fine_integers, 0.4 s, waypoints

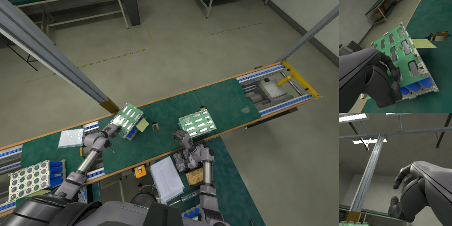R 346 23 1107, 28 93 -24, 38 12 92, 7, tips 16 31 108, 22 62 109, 5 43 74, -11 40 66, -27 38 59. L 311 442 947, -1 -1 -100, -99 15 1, 0, tips 16 -35 107, 22 -57 108, 5 -43 73, -11 -40 65, -27 -38 59. Base. Camera 215 11 1829, 35 7 -93, 20 -98 0
34646,2257,110687,-7596,-23276,-19234,711,1571,3065,10798,2226,6221,10942,500,4332,7399,-1128,3977,6562,-2703,3750,5903,31072,44164,94705,20390,-23787,-9,0,1615,-3528,10696,2178,-5666,10806,500,-4304,7332,-1132,-4004,6495,-2704,-3751,5851,0,0,0

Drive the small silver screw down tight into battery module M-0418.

34649,2242,110708,-7597,-23278,-19234,726,1608,3129,10853,2226,6269,10889,500,4359,7348,-1148,3974,6573,-2730,3744,5912,30778,44244,94739,27415,-15429,-35,209,1584,-3492,10767,2178,-5866,10906,500,-4402,7386,-1131,-4003,6633,-2703,-3750,6006,6,8,-3
